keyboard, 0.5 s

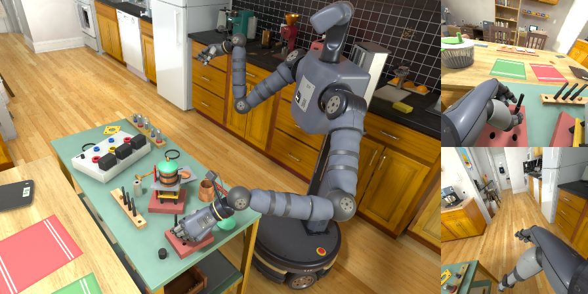R -69 506 1514, -69 68 -25, -34 0 94, 96, tips 15 -12 123, 21 106 124, 4 106 125, -13 107 122, -28 104 102. L -94 738 619, -60 70 39, 55 1 83, 13, tips 15 -27 124, 15 -67 126, 7 -44 74, -10 -40 65, -21 -39 59. Base. Camera 1547, 3 57 82, 100 -6 0

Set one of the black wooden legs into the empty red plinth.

L> a4 r41 w9 k6 e2 l4
